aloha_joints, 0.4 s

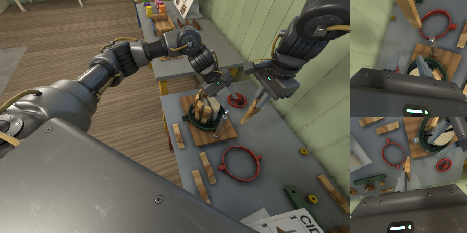R joints 119 5 -114 94 -67 27 47, 522 -59 312, 0 0 -100, 75 66 0, 11. L joints 73 26 -69 88 -64 4 10, 577 29 217, 5 -68 -73, -67 52 -53, 46. Torso joints 738. Base. Camera 115 33 683, 50 27 -82, 47 -88 0
[1.266, 0.451, -1.203, 1.541, -1.124, 0.070, 0.179, 0.42, 2.080, 0.092, -1.997, 1.641, -1.165, 0.479, 0.819, 0.10, 0.738, 0.000, 0.000, 0.000]

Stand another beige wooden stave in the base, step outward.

[1.408, 0.548, -1.442, 1.876, -1.237, 0.000, 0.436, 0.42, 2.012, -0.130, -2.025, 1.364, -1.147, 0.459, 0.836, 0.00, 0.738, 0.000, 0.000, 0.000]
